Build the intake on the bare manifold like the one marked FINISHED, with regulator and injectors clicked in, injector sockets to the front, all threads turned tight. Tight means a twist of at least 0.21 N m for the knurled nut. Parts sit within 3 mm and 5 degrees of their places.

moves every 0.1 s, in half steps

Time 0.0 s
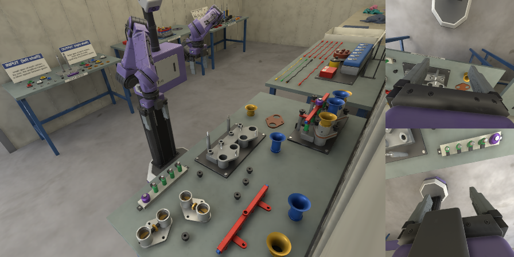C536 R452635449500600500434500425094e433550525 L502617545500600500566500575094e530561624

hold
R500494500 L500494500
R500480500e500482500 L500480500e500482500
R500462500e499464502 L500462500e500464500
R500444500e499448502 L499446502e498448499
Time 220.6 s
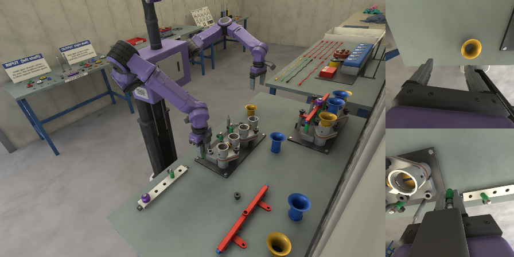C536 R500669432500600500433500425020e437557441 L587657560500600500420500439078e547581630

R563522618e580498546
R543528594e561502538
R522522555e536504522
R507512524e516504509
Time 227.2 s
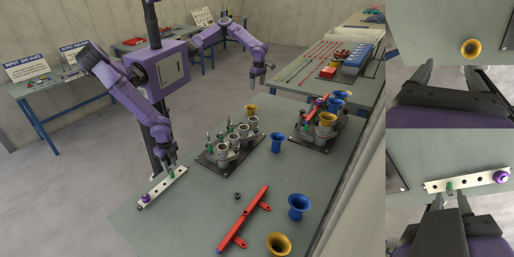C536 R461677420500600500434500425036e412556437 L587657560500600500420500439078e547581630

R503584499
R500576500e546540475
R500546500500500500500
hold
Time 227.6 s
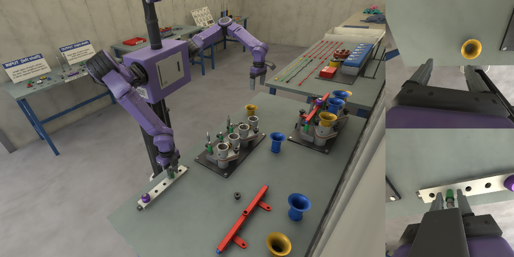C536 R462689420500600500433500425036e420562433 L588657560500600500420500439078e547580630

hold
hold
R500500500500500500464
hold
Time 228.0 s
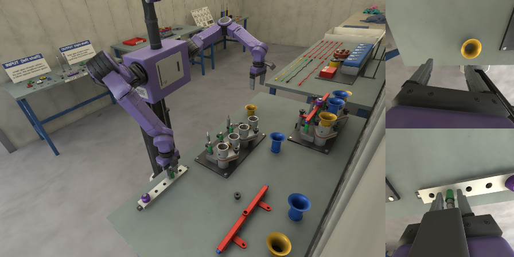C536 R461689420500600499433500425034e420562433 L587657560500600500420500439078e547580630

hold
hold
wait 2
R500490500
R500480500
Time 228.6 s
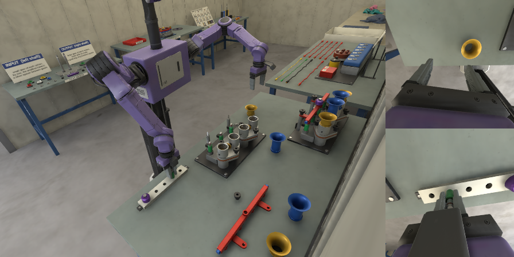C536 R461689420500600500433500425020e420562433 L587657560500600500420500439078e547580630

R500466500
R502456505
R511442522
R523428546e487452536
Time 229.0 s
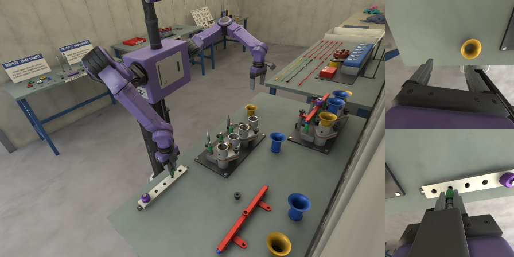C536 R462682421500600500433500425020e417558436 L587657560500600500420500439078e547580630

R540420577e502444547
R558420599e519442553
R570428615e537446557
R578436620e547456555
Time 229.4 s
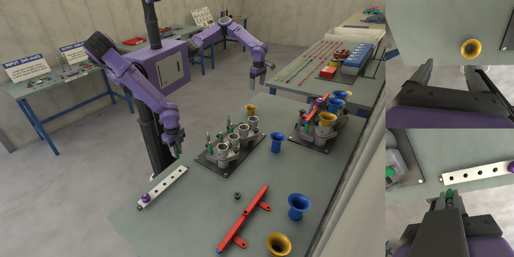C536 R471668436500600499433499425020e420548445 L587657560500600500420500439078e547580630

R587444620e556464553
R593450619e563474552
R598456617e570482552
R605460614e575490550
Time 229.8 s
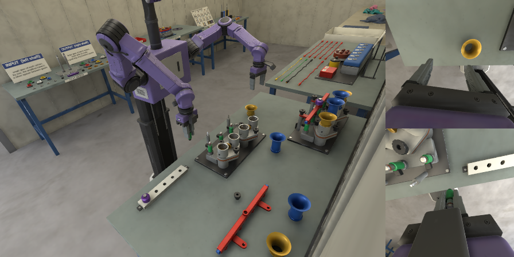C536 R486659456500600499433499426020e430542455 L587657560500600500420500439078e547580630

R613466611e581500548
R620470606e585510548
R625478602e591520550
R628484595e594530549
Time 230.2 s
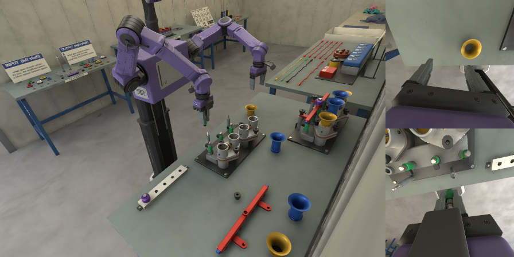C536 R506654474499600499433499425020e445543464 L587657560500600500420500439078e547581630

R634494589e599542549
R637504583e600556550
R641518576
R640532569
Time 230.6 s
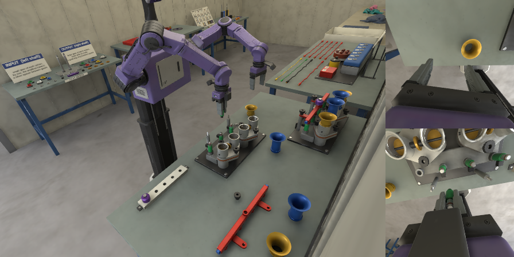C536 R529654488499600499433499425020e463551473 L587657560500600500420500439078e547580630

R630556559e596608536
R614576550e586630513
R580590532e566628492
R550590516e547608494
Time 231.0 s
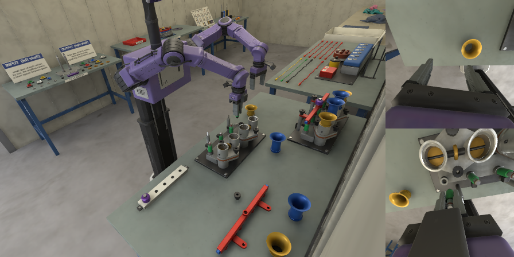C536 R549665498499600499434499425020e478572477 L587657560500600500420500439078e547580630

R523564503e522564494
hold
R503508499
R500502500
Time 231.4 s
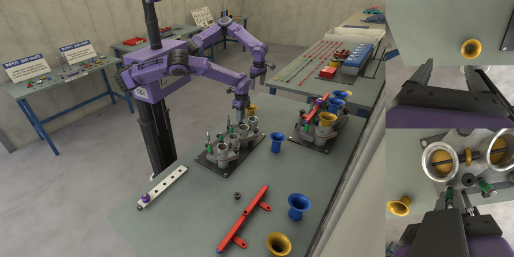C536 R552673498500600500433500425020e481580476 L587657560500600500420500439078e547580630

hold
hold
hold
R500502500
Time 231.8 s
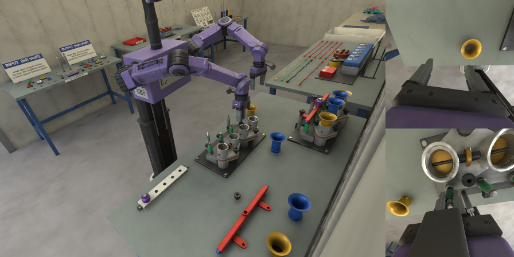C536 R552674498500600500433500425020e481580476 L587657560500600500420500439078e547580630

R501504498
R501508498e503512495
R501510498e502514492
R501512498e504516493
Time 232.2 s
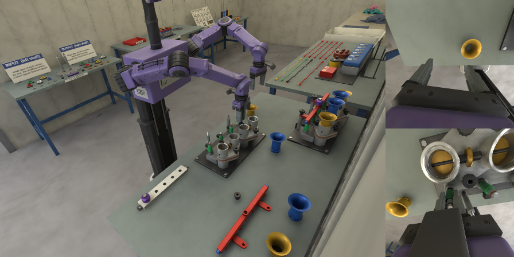C536 R552675498500600500433500425020e481581475 L587657560500600500420500439078e547580630

R501514498e503514495
R500514500e502512496
R500516500e502512496
R501516498
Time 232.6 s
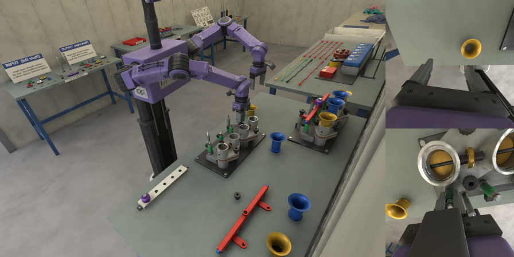C536 R552677498500600500433500425020e482584475 L587657560500600500420500439078e547580630

R500514500
R500516500
R501522498
R501526498
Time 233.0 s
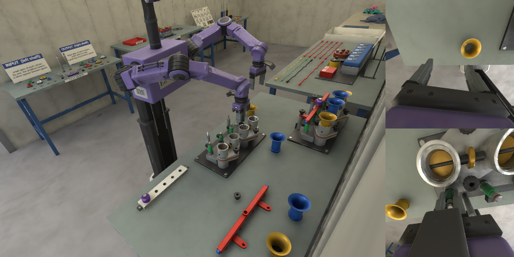C536 R552678498501600500433500426020e482584475 L587657560500600500420500439078e547580630

R501530498
R504502497500500500500
hold
hold
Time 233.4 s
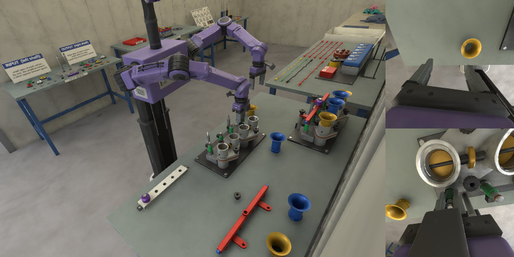C536 R552678498500600500433500426020e482584475 L587657560500600500420500439078e547580630

hold
hold
hold
R501498498
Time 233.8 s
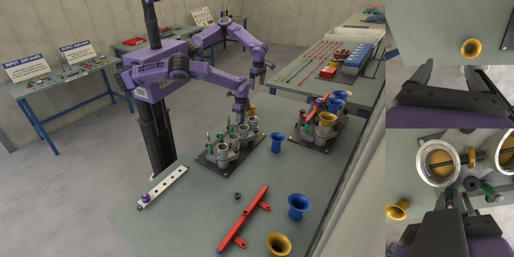C536 R552678498500600500433500426020e482584475 L587657560500600500420500439078e547580630

R501494498
hold
hold
hold
hold
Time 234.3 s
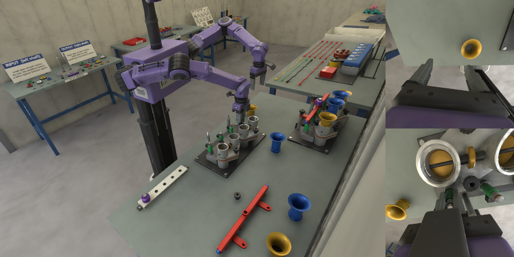C536 R552678498500600500433500426020e482584475 L587657560500600500420500439078e547580630

hold
R500500500
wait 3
R500500500500500500512
hold
hold
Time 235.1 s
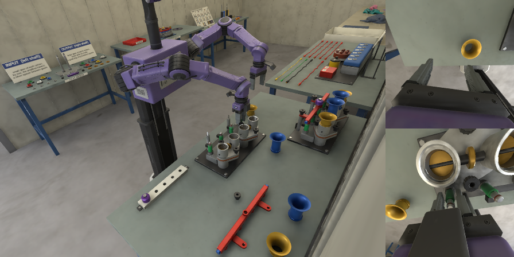C536 R552678498500600500433500426032e482584475 L587657560500600500420500439078e547580630

hold
R498490499
R500466500
R501440498
R501424498
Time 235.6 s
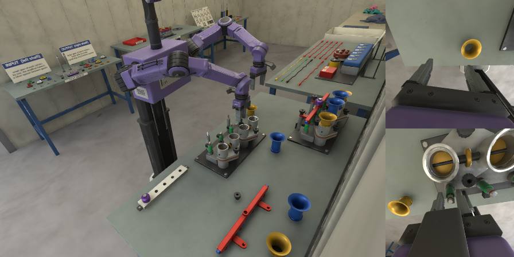C536 R553671498501600500433500426032e481581475 L587657560500600500420500439078e547580630

R492426493
R476436478
R451448455e460446451
R423460424e438438425
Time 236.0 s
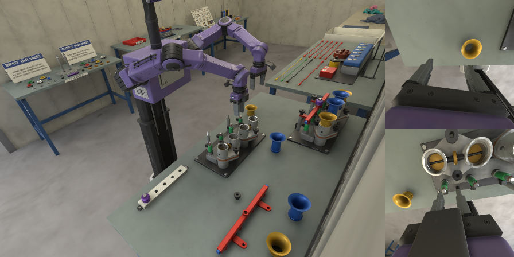C536 R549661495501600499433500426032e476571471 L587657560500600500420500439078e547580630

R399470402e421436411
R386480388e405440410
R379488384e399450413
R378494386e394462418
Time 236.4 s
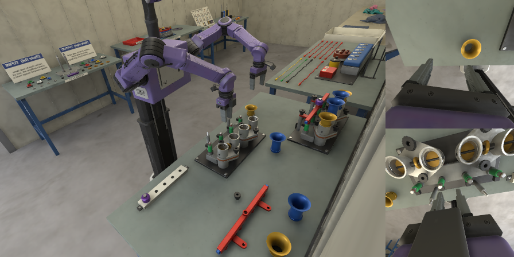C536 R528657475501600500433501426032e461561456 L587657560500600500420500439078e547581630

R378498386e390472422
R380502385e386484429
R379506384e383494434
R379510384e379504441
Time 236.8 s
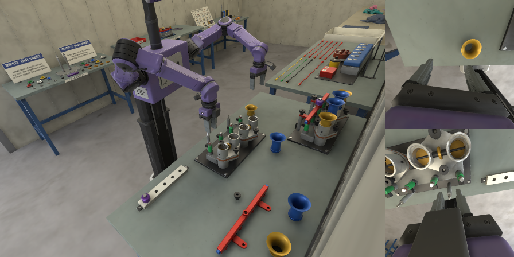C536 R510657458501600500433501426032e440557443 L587657560500600500420500439078e547580630

R379514384e376512447
R380518385e374522455
R389522394e384530462
R406528413e408532473
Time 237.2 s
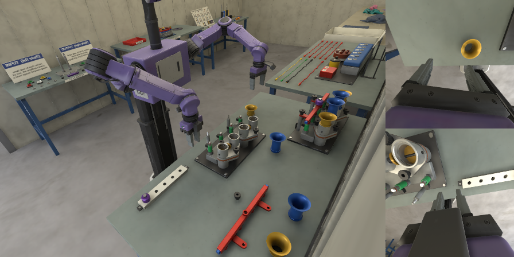C536 R488660436501600500433501426032e418560434 L587657560500600500420500439078e547580630

R431528438e437528482
R462520466498500504500
hold
hold
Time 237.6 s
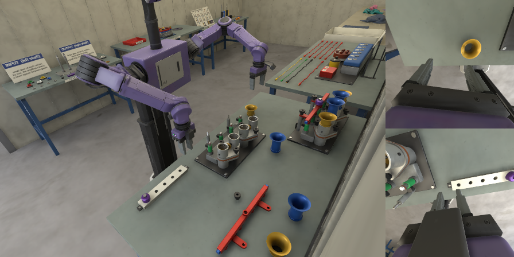C536 R481663430500600500433500425032e410563432 L587657560500600500420500439078e547580630

R498502499
hold
B500500499
B500500494
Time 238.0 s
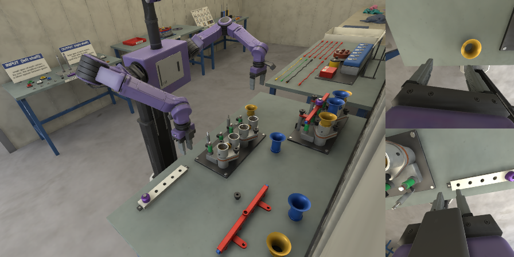C536 R481663430500600499433499426032e410563432 L587657559500600500420500439078e547580630

B500500485
B500500474
L499500497 B500500465
R497500496 B500500457
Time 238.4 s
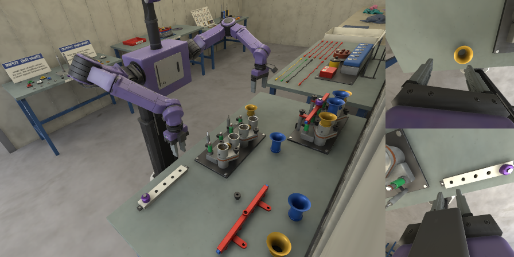C536 R471663427500600499428499431032e403563434 L587657548500600500416500446078e552580623

B500500449
B500500442
R497500501 L499500497 B500500435
B500500429
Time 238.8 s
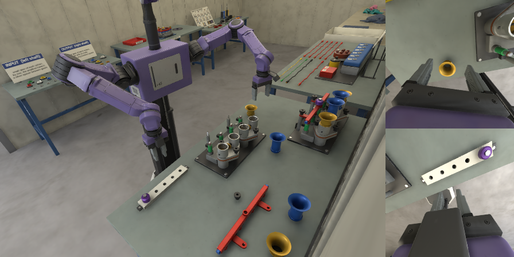C536 R449663423499600499417499444032e384563441 L584657522500600500408500461078e561580603

B500500424
B500500420
B500500417
B500500414
